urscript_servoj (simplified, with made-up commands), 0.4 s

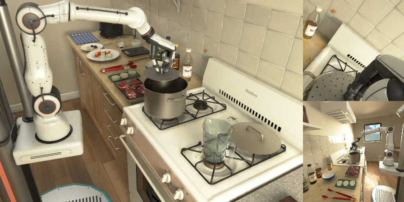R joints -6 -4 104 -16 50 -14, 614 70 266, 1 -7 -100, 99 14 0, 8, tips 21 46 176, 34 77 179, 8 74 177, -15 61 79, -31 60 72. Torso joints 536. Base. Camera 256 -1072 793, 22 83 -51, 97 -25 0
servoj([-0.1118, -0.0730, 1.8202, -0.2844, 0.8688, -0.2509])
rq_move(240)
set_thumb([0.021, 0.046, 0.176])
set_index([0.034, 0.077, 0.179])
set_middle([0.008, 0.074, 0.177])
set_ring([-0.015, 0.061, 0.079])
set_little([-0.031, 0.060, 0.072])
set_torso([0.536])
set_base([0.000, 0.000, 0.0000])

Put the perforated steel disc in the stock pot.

servoj([-0.0812, -0.0998, 1.8472, -0.3043, 0.8784, -0.2382])
rq_move(255)
set_thumb([0.023, 0.063, 0.171])
set_index([0.031, 0.065, 0.175])
set_middle([0.009, 0.068, 0.175])
set_ring([-0.014, 0.060, 0.079])
set_little([-0.030, 0.059, 0.073])
